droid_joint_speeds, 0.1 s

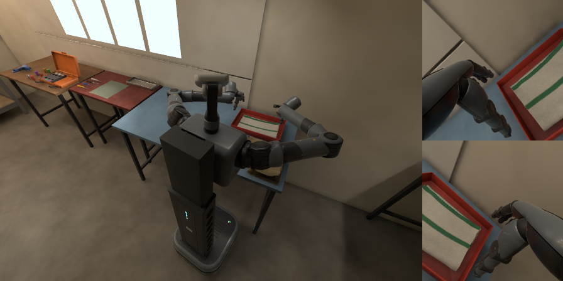R joints 76 70 -78 108 60 -48 53, 669 -163 190, 10 3 -99, 96 27 10, 96, tips 17 -13 122, 29 106 123, 6 107 125, -18 107 121. L joints 58 63 -57 116 42 -74 69, 632 149 190, 10 0 -99, -99 -2 -10, 96, tips 17 13 122, 29 -106 124, 6 -107 125, -18 -107 121. Torso joints 618. Base. Camera -455 -331 965, 60 39 -70, 56 -83 1

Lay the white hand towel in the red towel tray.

[-0.03, 0.40, 0.11, 0.44, 0.01, 0.00, 0.04, 0.00, 0.000, 0.000, 0.000, 0.000, 0.000, 0.000, 0.000, 0.000, 0.000, 0.000, 0.000, 0.000, -0.11, 0.34, 0.20, 0.47, 0.08, -0.11, 0.09, 0.00, 0.000, 0.000, 0.000, 0.000, 0.000, 0.000, 0.000, 0.000, 0.000, 0.000, 0.000, 0.000, 0.001, 0.000, 0.000, 0.00]
